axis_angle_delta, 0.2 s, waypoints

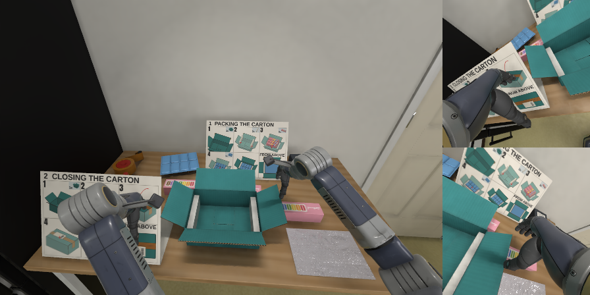R 571 -332 187, 6 8 -100, 93 -36 3, 78, tips 15 0 125, 21 93 125, 4 93 125, -12 94 121, -28 95 107. L 490 145 210, 0 0 -100, -100 0 0, 96, tips 15 12 123, 21 -106 124, 4 -106 125, -13 -107 122, -28 -104 102. Base. Head -11 33. Camera 121 -19 683, 82 -16 -55, -20 -98 0

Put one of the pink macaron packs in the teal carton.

right position: -0.6 -4.6 -1.6; rotation: -0.66 0.46 0.60 3.3; gripper: 7.8; thumb: 0.0 0.0 0.0; index: 0.0 0.0 0.0; middle: 0.0 0.1 0.0; ring: 0.0 0.0 0.0; little: 0.0 0.0 0.0
left position: 0.0 0.1 0.0; rotation: -0.65 -0.75 0.11 0.1
base: 0.0 0.0 0.0
